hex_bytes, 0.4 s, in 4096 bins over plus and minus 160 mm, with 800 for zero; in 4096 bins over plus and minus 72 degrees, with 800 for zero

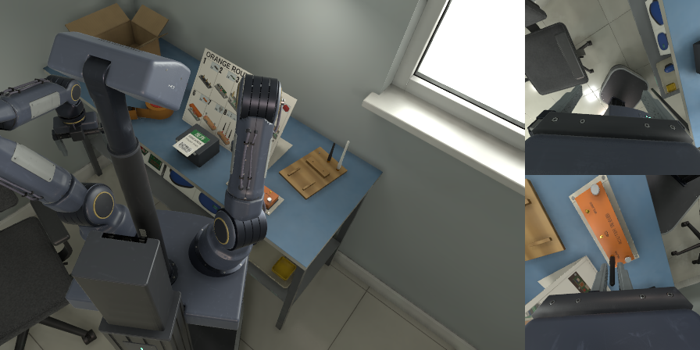R 35 1020 842, 0 100 0, -87 0 -49, 17. L -458 906 776, 0 100 0, 95 0 31, 110. Base. Camera 1119, 7 79 61, 100 -8 0

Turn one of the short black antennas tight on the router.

8057FD8477FA801260D80800800800800800800000800800800
